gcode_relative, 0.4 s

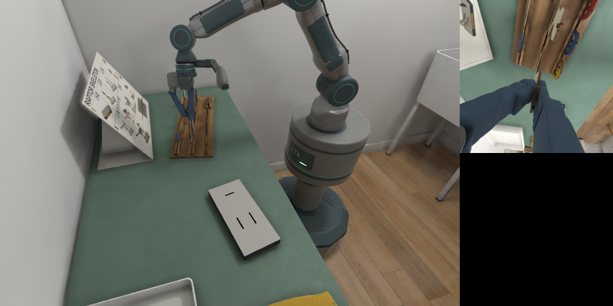R 609 -167 151, 18 27 -95, -84 54 0, 3. Camera 923 532 649, -43 -61 -66, -82 57 0

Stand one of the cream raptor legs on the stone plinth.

G91 G1 X2.6 Y56.7 Z37.5 A0.0 B0.0 C3.7 S0.0
